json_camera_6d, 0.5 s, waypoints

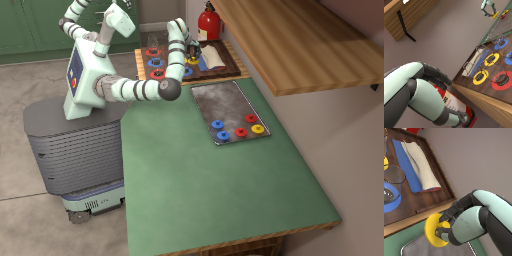R 4 -335 1579, 1 76 65, 79 -40 47, 8, tips 13 28 104, 18 48 105, 3 50 105. L -391 -683 1903, 42 75 52, -88 19 43, 52, tips 13 -7 105, 18 -71 106, 4 -72 106. Base. Camera 943, 0 -76 -65
{"right": {"position": [0.004, -0.335, 1.579], "rotation": [-0.618, -0.506, 0.601, 0.786, -0.404, 0.468], "gripper": 0.008, "thumb": [0.013, 0.028, 0.104], "index": [0.018, 0.048, 0.105], "middle": [0.003, 0.050, 0.105]}, "left": {"position": [-0.391, -0.683, 1.903], "rotation": [-0.218, 0.638, -0.739, -0.883, 0.194, 0.428], "gripper": 0.052, "thumb": [0.013, -0.007, 0.105], "index": [0.018, -0.071, 0.106], "middle": [0.004, -0.072, 0.106]}, "base": [0.000, 0.000, 0.000]}

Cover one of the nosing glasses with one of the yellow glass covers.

{"right": {"position": [-0.057, -0.462, 1.713], "rotation": [-0.664, -0.486, 0.568, 0.747, -0.434, 0.503], "gripper": 0.000, "thumb": [0.014, 0.038, 0.101], "index": [0.017, 0.042, 0.103], "middle": [0.003, 0.046, 0.103]}, "left": {"position": [-0.391, -0.683, 1.904], "rotation": [-0.218, 0.637, -0.739, -0.883, 0.194, 0.428], "gripper": 0.052, "thumb": [0.013, -0.007, 0.105], "index": [0.018, -0.072, 0.106], "middle": [0.004, -0.072, 0.106]}, "base": [0.000, 0.000, 0.000]}
